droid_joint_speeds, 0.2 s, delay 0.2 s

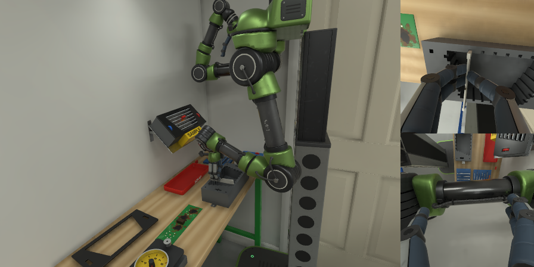R joints 2 80 130 1 111 -1, 253 -229 1514, 0 0 -100, 100 0 0, 126, tips 0 -75 146, 12 74 147, -12 74 147. L joints -17 -23 133 38 -102 112, 277 96 945, -4 6 -100, -12 -99 -5, 0, tips 0 7 144, 12 -7 146, -12 -7 146. Torso joints 708. Base. Camera -54 969 1471, 40 -86 -31, -92 -40 -7

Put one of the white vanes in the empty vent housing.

[0.00, 0.00, 0.00, 0.00, 0.00, 0.00, 0.00, 0.000, 0.000, 0.000, 0.000, 0.000, 0.000, 0.000, 0.000, 0.000, 0.01, 0.03, -0.05, 0.00, 0.01, -0.02, 1.00, 0.000, 0.000, 0.000, 0.000, 0.000, 0.000, 0.000, 0.000, 0.000, 0.000, 0.000, 0.000, 0.00]
